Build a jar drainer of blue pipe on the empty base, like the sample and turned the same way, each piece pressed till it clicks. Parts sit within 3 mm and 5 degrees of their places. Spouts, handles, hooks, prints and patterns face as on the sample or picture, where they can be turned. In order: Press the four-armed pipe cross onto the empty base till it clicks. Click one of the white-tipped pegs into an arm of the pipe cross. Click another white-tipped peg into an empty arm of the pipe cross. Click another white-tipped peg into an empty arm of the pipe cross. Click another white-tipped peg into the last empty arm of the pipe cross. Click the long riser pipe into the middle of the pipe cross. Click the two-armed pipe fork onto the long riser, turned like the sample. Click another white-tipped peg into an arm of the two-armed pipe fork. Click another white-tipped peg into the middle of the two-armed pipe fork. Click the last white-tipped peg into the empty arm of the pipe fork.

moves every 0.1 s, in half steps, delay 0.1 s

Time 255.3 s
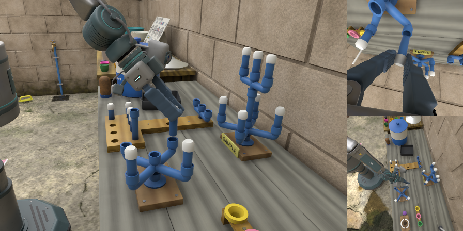C523 R506561392565576497505500600022e404441420

R495510502
R496512500
R496510500
R496510500
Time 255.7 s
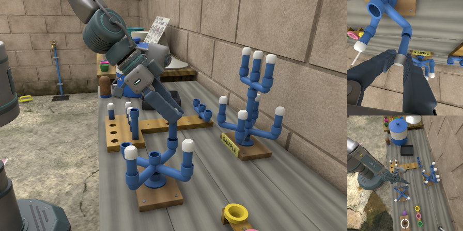C523 R505564392565576497504500600022e405443419

R495512502
R495516502
R496520500
R496524500
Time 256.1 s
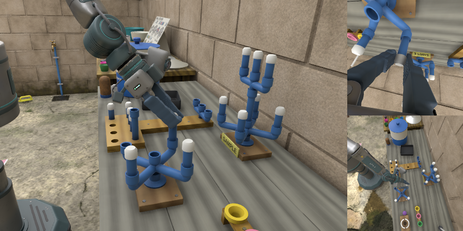C523 R505567392565576497504500600023e406445419

R497522501
R495524502
R495528502
hold
